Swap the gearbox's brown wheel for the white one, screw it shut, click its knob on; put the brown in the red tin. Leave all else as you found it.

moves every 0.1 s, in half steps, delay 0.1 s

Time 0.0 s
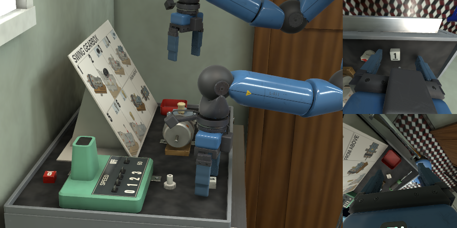C521 R516614663495600500567503574094e594583665 L527652532496600500473499404094e606603554

hold
R500500500497506501500 L500494500
R500498500497516501496 L500486500
R501498503495534502500 L500472500
R500498504487554503492 L502456501
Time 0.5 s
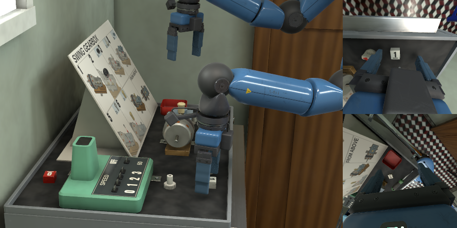C521 R516614662495600499574505567091e594583666 L527649532496600500473499404094e605603554

R500498504484570501500 L500446509502508501500
R500498504482580500496 L496444521504518505500
R500498504480584499500 L494450535509532509500
R500498504478586495496 L491456549512548513500
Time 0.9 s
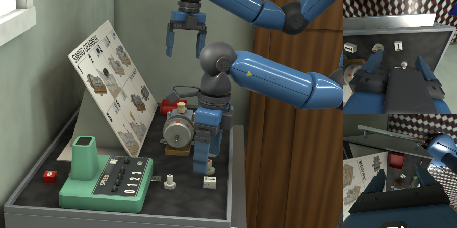C521 R516614664491599490598511517082e596584668 L526638535493600503464500407094e604602553

R500498504477584493500 L488462563512562520500
R500496504478584491496 L486466576512572524500
R500496504477584488500 L485468582513576527500
R500496504473582486496 L487468583513576527500
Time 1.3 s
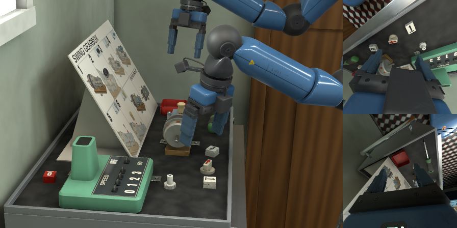C521 R516613664486597480588503452074e598586671 L523629550482597518423498436094e606603555

R499498506473582486500 L487468583513576527500
R499498506472582484497 L487466583513576527500
R500496504472582481500 L489466584514576525500
R500496504471580478496 L491466583516576526500
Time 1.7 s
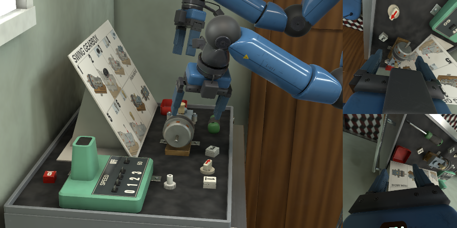C521 R516613666482594470541480411067e600588674 L521622569480590539402483489094e605603557

R498498504470578476500 L491464583519574530500
R498496504469578473495 L491464583520572531500
R500496504469576473500 L491464583521570533500
R502496505468576470496 L491464583523568539500
